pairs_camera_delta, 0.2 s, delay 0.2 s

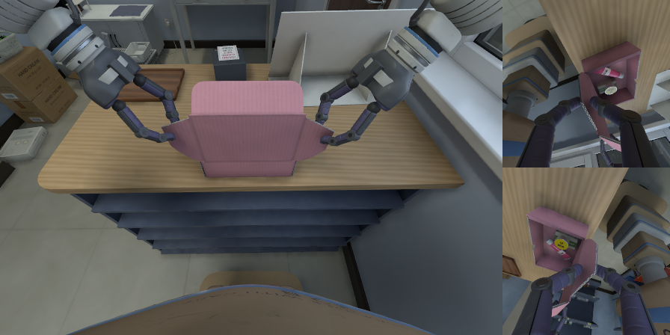R 137 -70 382, -48 53 69, 32 85 -43, 13, tips 0 -13 146, 0 16 146. L -153 -75 384, 48 52 71, 29 -85 43, 11, tips 0 14 146, 0 -14 147. Base. Head 0 54. Camera 1311, 0 -58 -82

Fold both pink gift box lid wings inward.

R: grip=-13 thumb thumb_x=+0 thumb_y=+8 thumb_z=+0 index index_x=+0 index_y=-6 index_z=+0 | L: position x=+0 y=+0 z=+0 grip=-11 thumb thumb_x=+0 thumb_y=-8 thumb_z=+0 index index_x=+0 index_y=+8 index_z=+0
